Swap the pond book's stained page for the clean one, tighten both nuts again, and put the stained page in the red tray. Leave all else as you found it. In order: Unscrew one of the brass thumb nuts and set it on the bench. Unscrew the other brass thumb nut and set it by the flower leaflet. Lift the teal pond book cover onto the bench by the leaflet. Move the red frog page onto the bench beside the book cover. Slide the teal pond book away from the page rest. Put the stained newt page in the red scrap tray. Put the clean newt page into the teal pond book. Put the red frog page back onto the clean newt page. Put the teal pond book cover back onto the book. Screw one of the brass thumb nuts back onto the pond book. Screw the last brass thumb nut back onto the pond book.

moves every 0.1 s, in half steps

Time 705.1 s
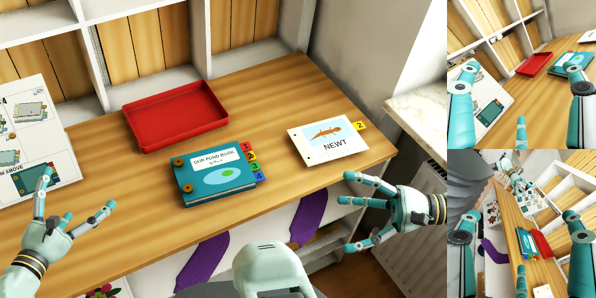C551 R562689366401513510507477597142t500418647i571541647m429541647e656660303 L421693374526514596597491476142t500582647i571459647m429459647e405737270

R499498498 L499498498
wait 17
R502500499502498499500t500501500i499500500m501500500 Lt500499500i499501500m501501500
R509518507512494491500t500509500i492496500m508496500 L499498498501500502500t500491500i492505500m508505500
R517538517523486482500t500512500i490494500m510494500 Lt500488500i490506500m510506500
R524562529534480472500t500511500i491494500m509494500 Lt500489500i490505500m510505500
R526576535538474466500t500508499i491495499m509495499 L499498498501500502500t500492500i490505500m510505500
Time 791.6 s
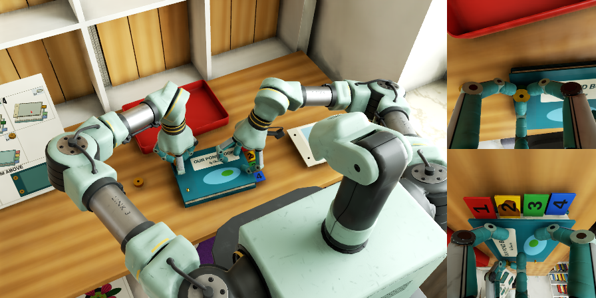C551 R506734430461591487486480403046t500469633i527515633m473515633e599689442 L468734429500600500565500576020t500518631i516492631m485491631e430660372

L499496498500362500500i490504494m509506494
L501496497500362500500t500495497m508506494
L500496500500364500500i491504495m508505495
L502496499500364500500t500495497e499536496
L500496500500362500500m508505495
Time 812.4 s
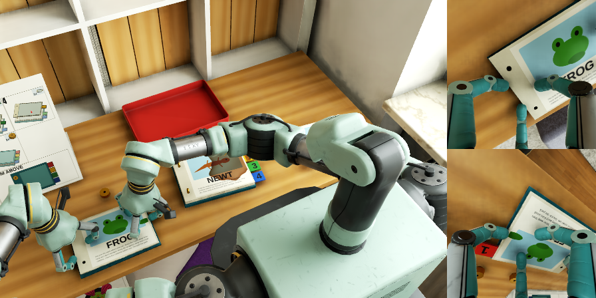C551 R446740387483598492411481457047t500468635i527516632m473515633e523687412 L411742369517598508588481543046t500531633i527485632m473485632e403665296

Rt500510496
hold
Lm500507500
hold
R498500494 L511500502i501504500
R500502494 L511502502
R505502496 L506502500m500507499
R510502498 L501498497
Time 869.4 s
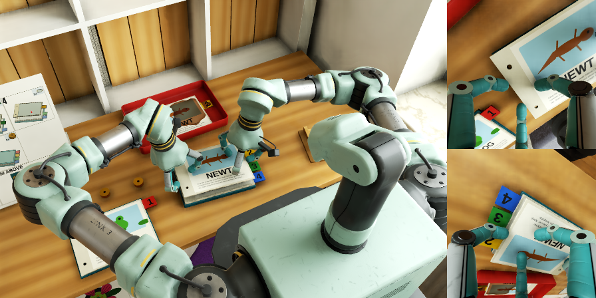C551 R509733428483598494407482469046t500468635i526516632m474515632e587681445 L470733417518598506593481532046t500531633i527484633m473485632e418665358

R496504501 L513504506
R496500501 L513502506
R495500498 L511500502i500505498m500508499
R491500493 L507500497
R489500487 L505500492
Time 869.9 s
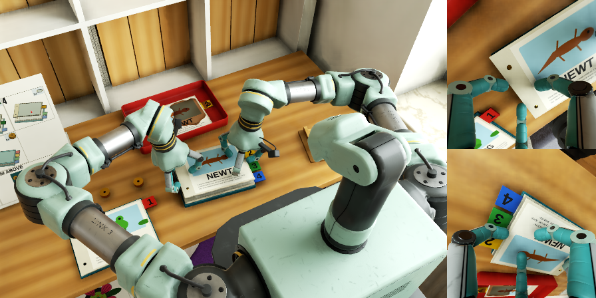C551 R509734429483598494407482469046t500469635i526516632m474515632e588682445 L471734418518598506593481532046t500531633i527484632m473484633e418665359

R489500487t500511495 L505500492
R490500491 L507500495
R496500500 L512500504
R498500505 L514502509i499505500
hold
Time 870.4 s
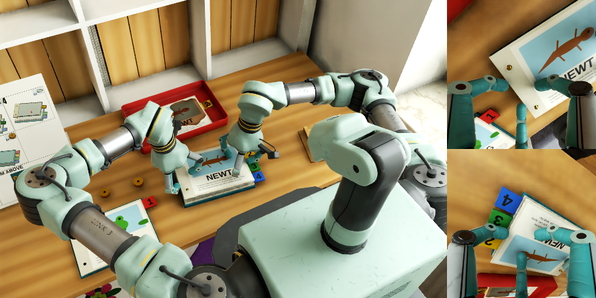C551 R509735429483598494407482469046t500469635i526516632m474515632e587683444 L471735418518598506593481532046t500531633i527484632m473484633e418666358

R496498500 L512500504
R493498492 L509500496
R489500489 L506500493m500508499
R489500487 L506500493
R490500491t500510495
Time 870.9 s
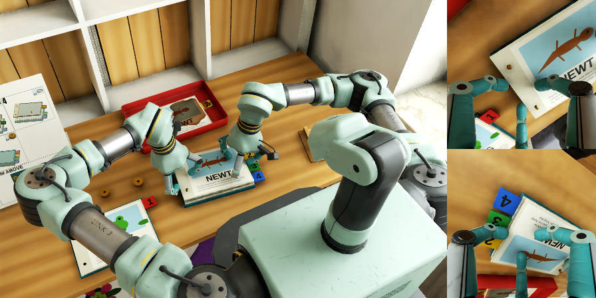C551 R508735428483598494407482469046t500469635i526516632m474515632e587683444 L470736417518598506593481532046t500531633i527484633m473484633e418666358

R494498496 L511500500
R496498500 L512500504
R496502500e500498500 L512504504
R496506500 L511506502i500505498e508516510
R495510498 L511510500
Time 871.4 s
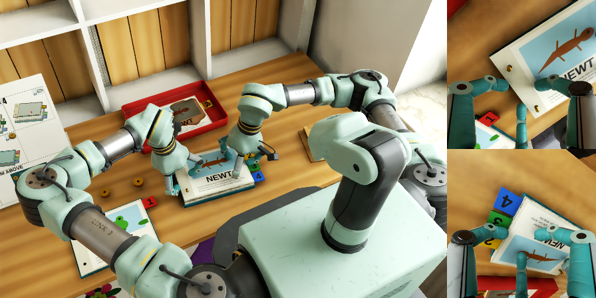C551 R509737428483598494407482469046t500468635i526516632m474515632e587683444 L470737417518598506593481532046t500531633i527484633m473484633e418667358

R495510498 L511510500
R499506498 L506506500
R504504499 L501502497
R506502500 L497498497
R508500499 L494498496
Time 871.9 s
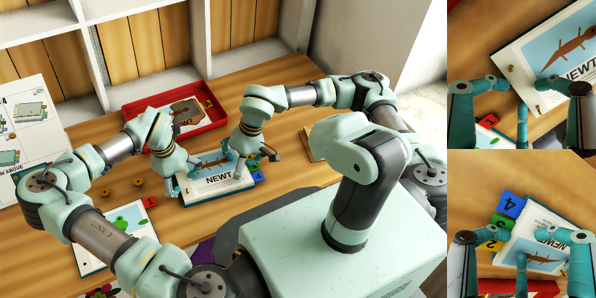C551 R510738429483598494407482469042t500473632i526516632m474515632e589684444 L470739417518598506593481532045t500531633i527487632m473487633e418669358

R511498500t500505498 L492496495
R513496499t500503499 L490494495i500502501m500504499
R511480500t500500499 L492478495i500498501m500503499
R506462500t500495501 L497462497i500496501m501496500
R502448499t500493502 L499450498m501494501
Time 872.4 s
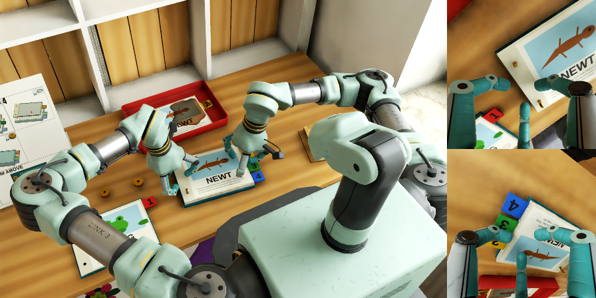C551 R511736429482598494407481468041t500475631i526516632m474515632e591682444 L468736417518598506593481532044t500531633i527487632m473491632e417667356

R501452497t500494502 L501452497m500494501
R501466497t500496501 L501466497m500496501
L501482497i500499500
Lm500499500
hold
hold
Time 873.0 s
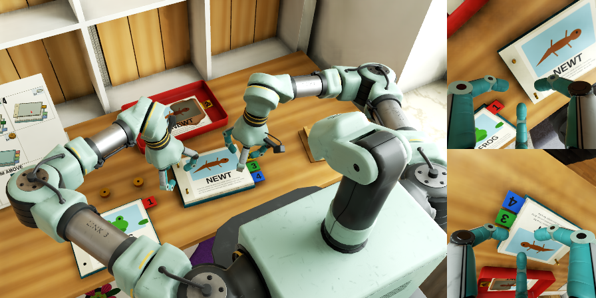C551 R511729429482598494407482468045t500469633i526516632m474515632e590678445 L468730416518598506593481532046t500531633i527485632m473485633e416664356

hold
hold
R502498499 L504498499
L504498500
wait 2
R502498499
hold
R499496498 L499496496
R489488489 L487486488
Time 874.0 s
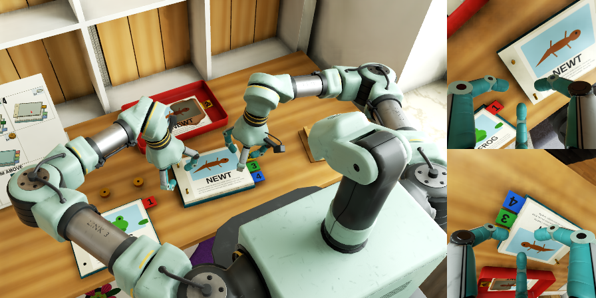C551 R512729429482598494407482468045t500469633i526516632m474515632e591679445 L468730417518598506593481532046t500531633i527485632m473485633e417664356

R472476479 L473476476
R449468462505498502500 L452466459505498502500
R428466448511496506500 L434464442511498506500
R415472436519494510500 L416468428519496510500
R407478431523494510500 L410474419523494510500
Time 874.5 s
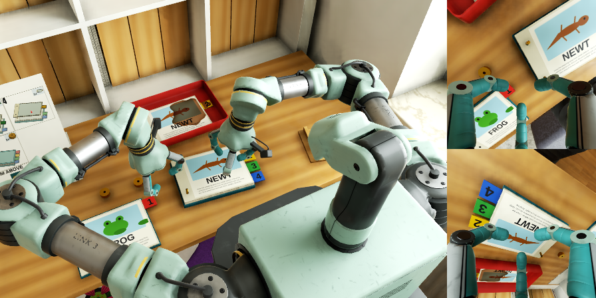C551 R500724422480598499408481466045t500469633i526516632m474515632e578676445 L457724408515598512593482532046t500531633i527485632m473485633e410660343

R404486430523494510500 L407482416523492510500
R401490429521494509500 L408486418521492509500
R402494431511494506500 L406492419511494506500
R401496433503492503500 L407496420503494501500
R402500435492492497500 L407502420490494495500
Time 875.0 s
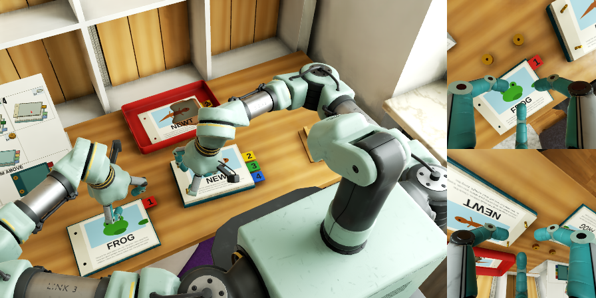C551 R478722407475596510411481459045t500469633i526516632m474515632e552673438 L436722390509596525592482534046t500531633i527485632m473485633e402660312

R400504436484492491500 L407508422484492491500
R400510436477494490500 L407514422476492488500
R403518437476494488500 L409522426476492488500
R414530444482496492500 L418534433479496491500
R427542451487496494500 L431544443487498494500
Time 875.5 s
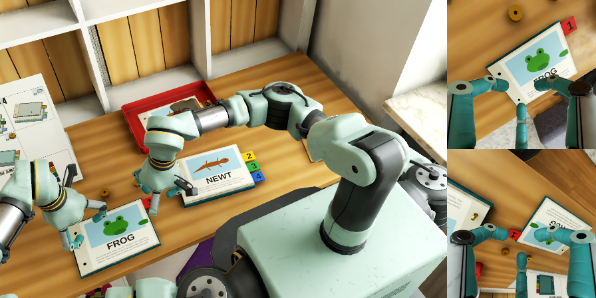C551 R456726393483598495411482457045t500469633i526516632m474515632e531676423 L416726374516598512589480542046t500531633i527485632m473485633e403662297

R449544462 L451544457492498497500
R466538474 L467538470
R484522487 L483520485
L495508493
hold
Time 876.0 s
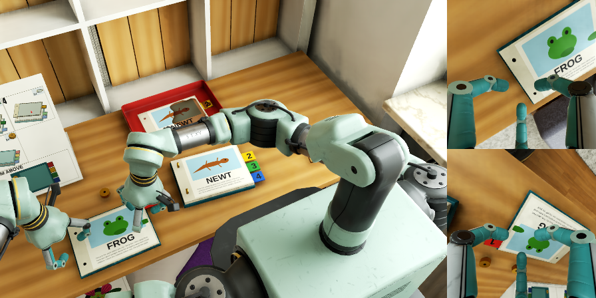C551 R448733387484598492412482457045t500469633i526516632m474515632e524680416 L408734367518598509588480543046t500531633i527485632m473485633e403664293

hold
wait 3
L503496501
R504496500
hold
hold
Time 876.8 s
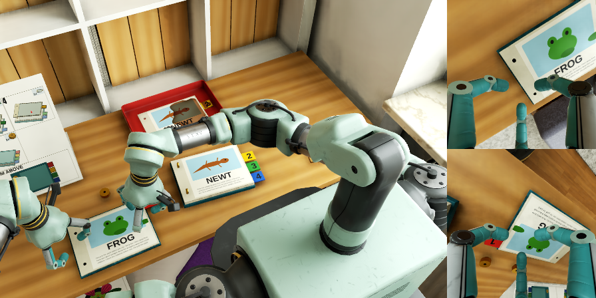C551 R449733387483598492412481457045t500469633i526516632m474515632e525680416 L408734368518598509588480543046t500531633i527485632m473485633e403664293

hold
R501508497 L504508500
R501518497 L506518500
R501530497 L506530500
R501532497 L506532500
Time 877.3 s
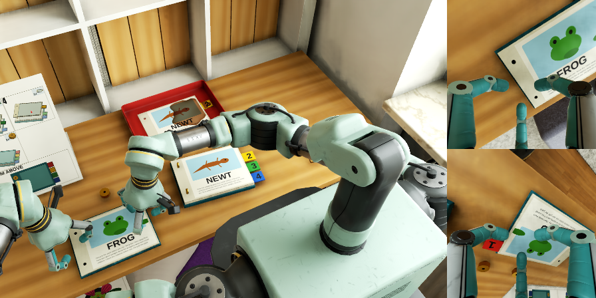C551 R448736387483598492412481457045t500469633i526516632m474515632e525682416 L409737368518598509588480543046t500531633i527485632m473485633e403665294

R501530497 L504532500
R501526497 L507526502
R501514497 L504516500501502502500
hold
R496498495 L509498501
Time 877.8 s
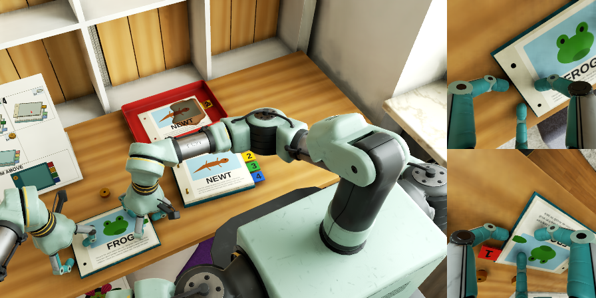C551 R448741387483598492412482457045t500469633i526516632m474515632e525685415 L409742368517598509588481543046t500531633i527485632m473485633e403666295

R493498494 L514496503
R488498492 L517496506
R488496492 L516496507
R492488495 L513488506
R496478495 L510478503
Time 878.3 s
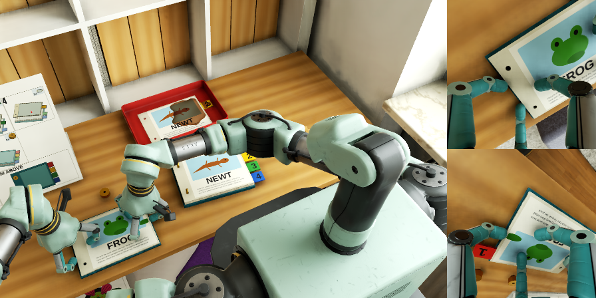C551 R446741386484598492411482457047t500466633i526516632m474515632e523685412 L411742369517598508588481543047t500531633i527482632m473482633e403666296

R499468496t500504499 L507468502
R500460496 L506460500i500503500m500503500
R501450497t500506498 L506452500i500504500m499504500e498482501
R501444497t500507497 L506444500
R501444497t500508497 L506444500i501505500m499505499
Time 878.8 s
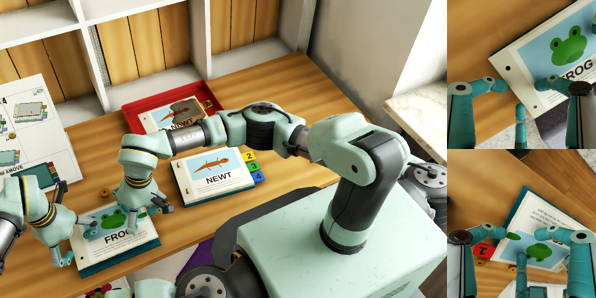C551 R446732386484598492411482457048t500466634i526516632m474515632e522679413 L411733369517598509588481543047t500531633i526482633m473482633e403663295

R500454496 L507454502
R500468496t500508497 L507470502i501506500
Lm499505499
Rt500509496 L507492502i501506499
Li501506499m499506500
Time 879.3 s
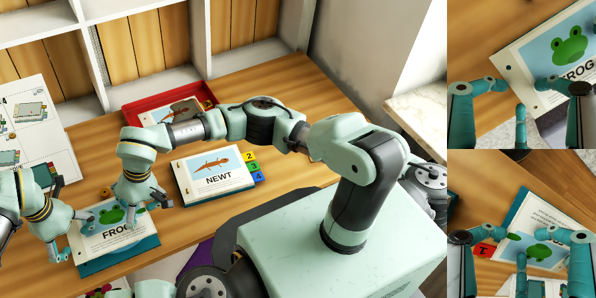C551 R446728386484598492411482457047t500466633i526516632m474515632e522676414 L411728369517598509588481543047t500531633i527483633m473483632e403662294

R499496496t500510496 Li501506499
R501494497t500510496 L511494502i501506499
R515488505t500511496 L525486510i501507499m499506499
R532480516 L542480520
R559474531499500503500 L568474538m499507499
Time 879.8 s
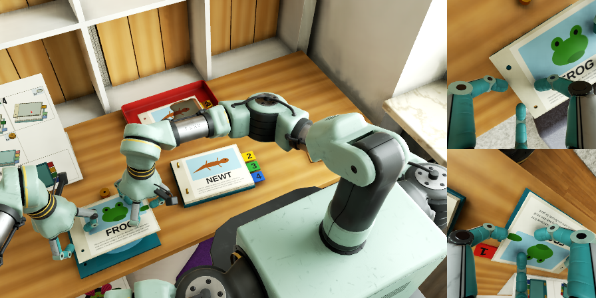C551 R449726388484598492411482457046t500467633i526516632m474515632e524675416 L414727371517598509588481543046t500531633i527483633m473484633e403661295

R579476542499502503500 L589476553500504500500
R598482552499504503500t500511496 L608482563
R605488556 L615490569499506498500i501507499e500494599
R608492557500506500500 L619494569499508498500e503496606
R609496554500506500500t500511496 L619496569499508498500e509494612
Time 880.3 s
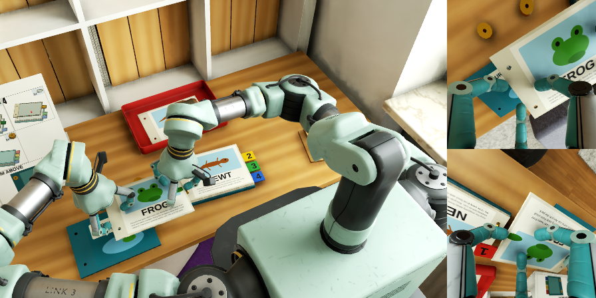C551 R468724399483598492410481460046t500468634i526516632m474515632e542676432 L433725383517598507589482541046t500531633i527484633m473484633e402660311

R609496554500508500500 L619496569502508499500m498507499
R609498554t500512496 L619498569502508499500i501508499m498508499
R608494557498506501500 L619494569502508499500
R608494557501506502500 L620494571501508497500
R608496557501506502500 L619498569501508497500i501508498
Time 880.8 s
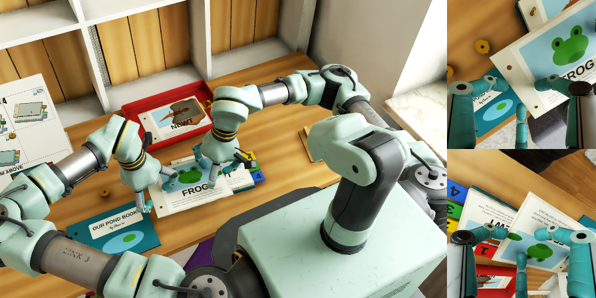C551 R495724413483598493408481465046t500468635i526516632m474515632e567677442 L458725399517598506592482536046t500531633i527484633m473484633e407660336

R606500557501506502500 L617502570501508497500
R598510554 L612510566502506499500
R587520548t500513495 L602518559502504499500
R568524536500500500500 L581524543
R546522525 L561524530
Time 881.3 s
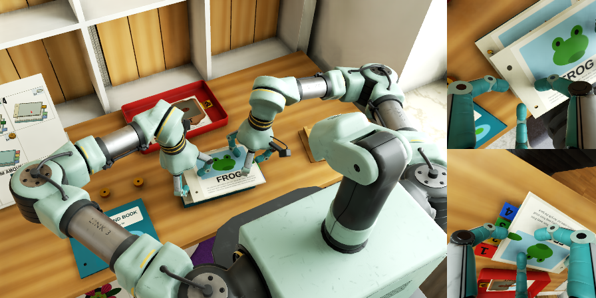C551 R514727424482598494407481468046t500468635i526516632m474515632e591679445 L477728411517598506593482533046t500531633i526484632m473484633e418663358

R521514511t500513495 L537516518502502499500i502508499
hold
hold
Li502508500m499508499
hold
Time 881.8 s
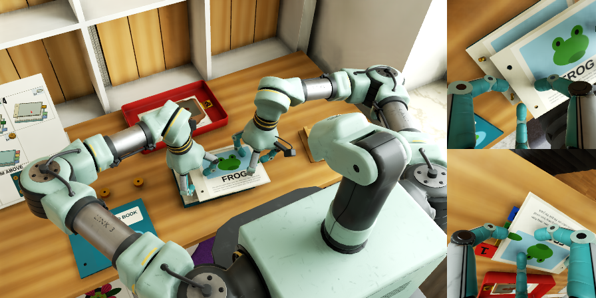C551 R518730426483598494407482468046t500468635i526516632m474515632e596680445 L480730413517598506593482533046t500531633i527485632m473484632e420664361

R490496497 L507496502
R483496500t500513495 L500496504
R472496505 L489498511
R462496508 L478498515
R457498510 L474498516
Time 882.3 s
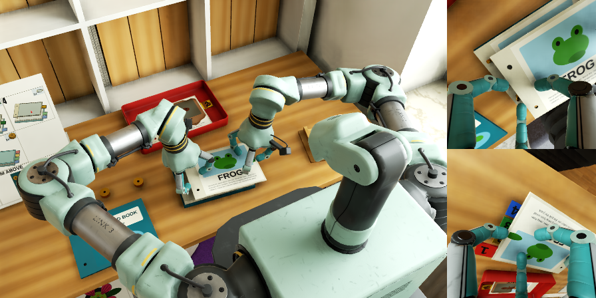C551 R514730427483598494407482468046t500468635i526516632m474515632e593680445 L477730414517598506593482532046t500531633i527485633m473485632e419664360

R457498510 L472498517
R459500510t500513494 L474498516i502507499
R464502507 L482502514
R472506505 L489506511m498507500
hold
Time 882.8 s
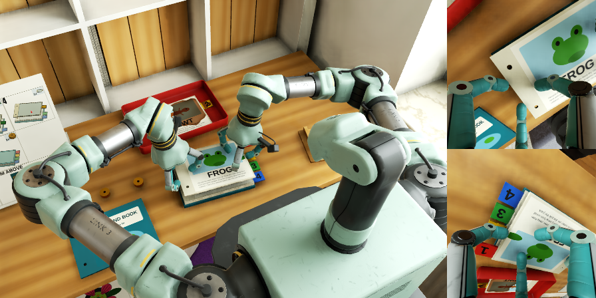C551 R508731430483598494407482468046t500468635i526516632m474515632e587680445 L471732417517598506593482532046t500531633i527485633m473485633e418664358

R488502496 L506502504
R492502497 L509502501
R494504496 L511504500
R495504498 L512504504
R496502500 L513504506m498507499
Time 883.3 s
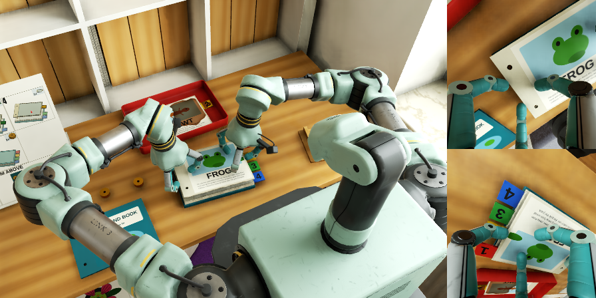C551 R508733430483598494407482468046t500468635i526516632m474515632e587681445 L470733418517598506593482533046t500531633i527485633m473484633e418665358

R496502500
L511502502
R491500493t500513494 L508502499
R489500487 L506502493
R489500487 L506502493
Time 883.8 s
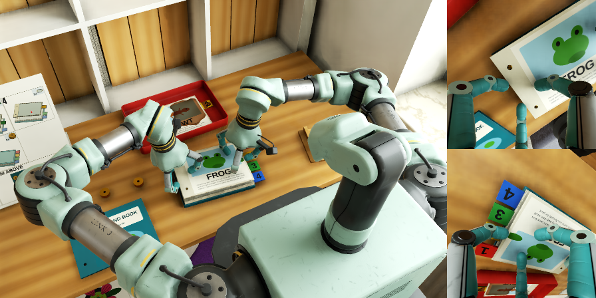C551 R508734430483598494407482468046t500468635i526516632m474515632e587682445 L470734417517598506593482533046t500531633i527485632m473484632e418666358

hold
R495498498 L512500504
R497500503 L514500509
L514502509
hold
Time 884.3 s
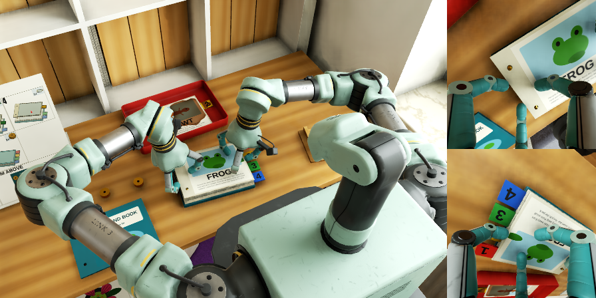C551 R508734431483598494407482468046t500469635i526516632m474515632e587682445 L470735418517598506593482533046t500531633i527485632m473484632e418666359

R491498493 L509500496
R489498487 L508500493
R488500485t500512494 L507500491i502506500
R491498488 L507500497
R493498494 L511500500
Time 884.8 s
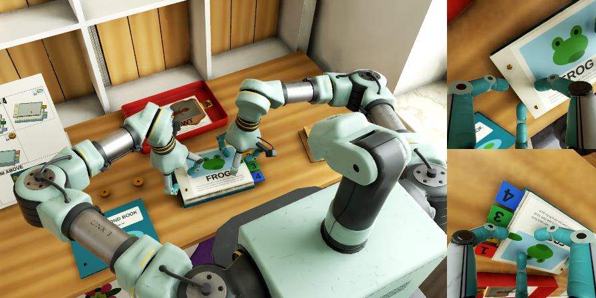C551 R507735430483598494407482468046t500468635i526516632m474515632e586683444 L470735417517598506593482532046t500531633i527485633m473484632e418667358

R495498498 L512502504
R495504498 L512504504
R495508498 L512508504
R499506498 L506506500
R504502499t500512494 L504504499
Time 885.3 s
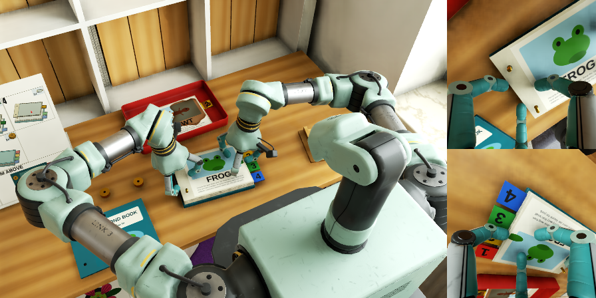C551 R508736430483598494407482468045t500470633i526516632m474515632e587683444 L470737417517598506593482532046t500531633i527485633m473484633e418668358

R507500502t500511495 L499498496m498508499
R509500501 L496498495
R511498502t500507497 L493498494
R513494501t500504498 L493494494
R511478500t500501499 L496480495m499503500
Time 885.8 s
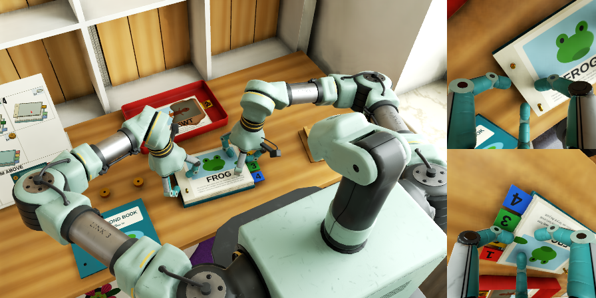C551 R510737431482598494407481468039t500478630i526516632m474515632e590684444 L468737417518598506593481532045t500531633i529490632m471491632e417668357

R506460500t500497501 L497460497i499497500m500499500
R502450499t500492502 L499450498i498495500m502494500
R502452499t500492502 L499452498i498495500m502493500
R502468499t500494502 L501468497i499497500
R501482497 L502482499
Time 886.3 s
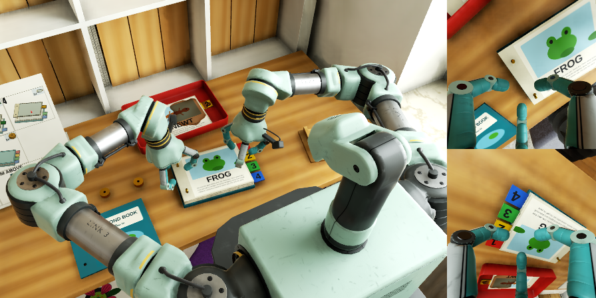C551 R511729431482598494407481468045t500470632i526516632m474515632e590679445 L468729417518598506593481532046t500531633i527485632m473485632e417663356

hold
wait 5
L499498498
R499498498
hold
L501498497
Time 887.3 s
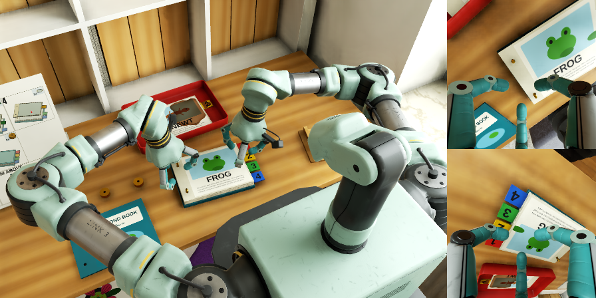C551 R510728431482598494407481468045t500469633i526516632m474515632e590679445 L468729417518598506593481532046t500531633i527485633m473485632e417663356

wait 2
R489488489 L489488487
R473480476501500502500 L471478475
R449470458506498504500 L447470456505498502500
R431470443513498506500 L430468441513496506500
R414474433520496507500 L417472425521496509500
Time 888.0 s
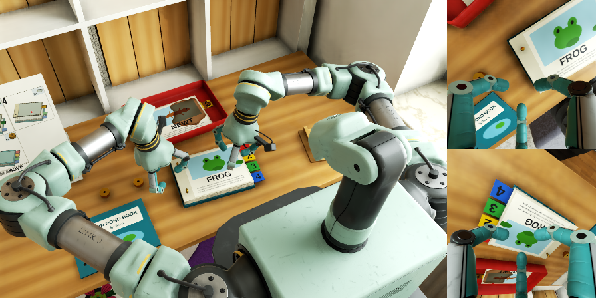C551 R503724426481598496408480466045t500469633i526516632m474515632e582677445 L461725411516598509593481532046t500531633i527485633m473485632e412660347

R408480429523494510500 L410476419523494510500
R404486426523494510500 L407482416523494510500
R405490427519494510500 L408488418518494508500
R403492428511494506500 L406492419510494505500
R405496432501492502500 L407496420500494500500
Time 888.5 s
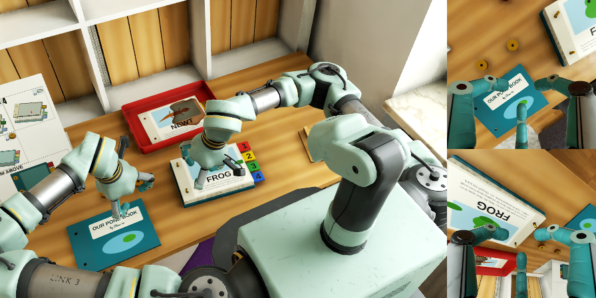C551 R482722411475596510411481460045t500469633i526516632m474515632e557674440 L440722393509596525593482533046t500531633i527485633m473485632e403660316

R403500433490492495500 L405502421490492495500
R403506433482492492500 L406508423482492492500
R403512433479494489500 L406516423477492490500
R406522436477494490500 L409524426476494488500
R417536442482496492500 L419538435481496490500
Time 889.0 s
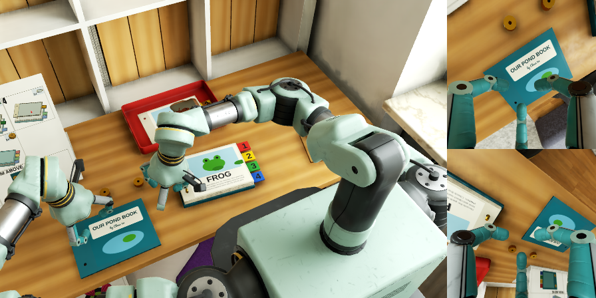C551 R460724396481598497412481457045t500469633i526516632m474515632e535675427 L419725376514598514589481541046t500531633i527485633m473485632e403661298

R434548451488498496500 L433550444487498494500
R455550462495498498500 L452550461
R471540475 L470540473
R486524486 L486522486
hold
